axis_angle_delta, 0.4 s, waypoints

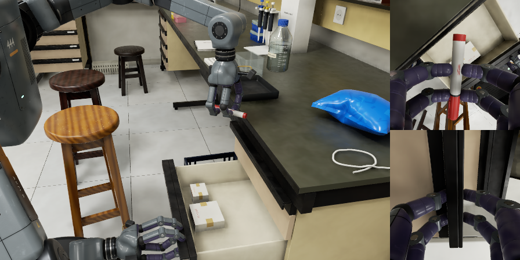R 468 -115 112, 100 0 1, -1 0 100, 15, tips 22 -15 174, 22 19 175, -22 19 174, -22 -12 174. L 655 103 391, 5 -5 -100, -64 -77 1, 10, tips 22 17 154, 22 -12 154, -22 -15 154, -22 15 154. Camera 377 -772 830, 18 86 -48, 98 -20 1

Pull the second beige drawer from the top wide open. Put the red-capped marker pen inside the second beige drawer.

right position: -0.2 0.1 0.0; rotation: 0.17 0.89 -0.42 0.6; gripper: 0.1; thumb: 0.0 2.6 -1.4; index: 0.0 -3.8 -2.0; middle: 0.0 -3.8 -2.0; ring: 0.0 3.6 -2.1
left position: -3.4 -8.2 -13.4; rotation: -0.23 0.10 -0.97 6.6; gripper: 0.0; thumb: 0.0 -1.3 -0.8; index: 0.0 2.1 -1.3; middle: 0.0 2.2 -1.3; ring: 0.0 -2.4 -1.4
